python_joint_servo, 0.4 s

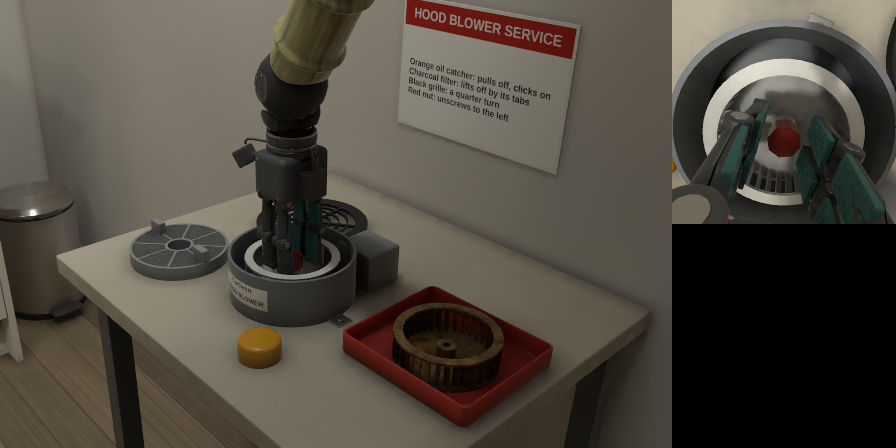R joints 103 25 33 98 99 38 -16, 717 -172 62, 0 0 -100, 98 -21 0, 37. Torso joints 798. Camera 3 -684 532, 76 47 -44, 54 -84 2
arm.servo_j([1.805, 0.433, 0.574, 1.712, 1.736, 0.665, -0.276])
arm.gripper.move(0.037)
torso.move(0.798)

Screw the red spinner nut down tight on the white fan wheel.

arm.servo_j([1.805, 0.433, 0.574, 1.711, 1.738, 0.664, -0.270])
arm.gripper.move(0.012)
